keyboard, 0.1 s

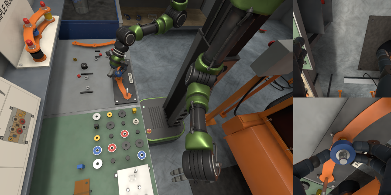R -92 646 552, 1 100 1, 60 -1 80, 33, tips 0 -26 129, 12 24 130, -12 24 130. L 255 606 30, -1 100 -9, 99 2 13, 126, tips 0 75 145, 12 -74 147, -12 -74 147. Base. Camera 702, 10 84 53, 99 -12 0

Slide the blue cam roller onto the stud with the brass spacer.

R> f6 x15 thumb 0 -2 2 index 0 2 1 middle 0 2 1
